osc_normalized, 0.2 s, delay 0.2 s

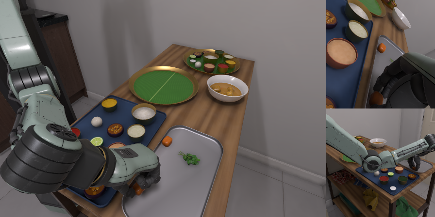R 709 -43 26, 17 -2 -99, 8 100 0, 24, tips 20 33 149, 30 77 150, 8 76 150, -13 49 76. Base. Camera 874 -172 456, -46 60 -65, 77 63 4

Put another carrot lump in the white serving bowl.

[-0.011, 0.140, 0.199, 0.000, -0.002, -0.029, 0.86, 0.000, 0.000, 0.000, 0.000, 0.000, 0.000, 0.005, -0.007, 0.002, 0.000, 0.007, -0.012, 0.000, 0.000, 0.000]
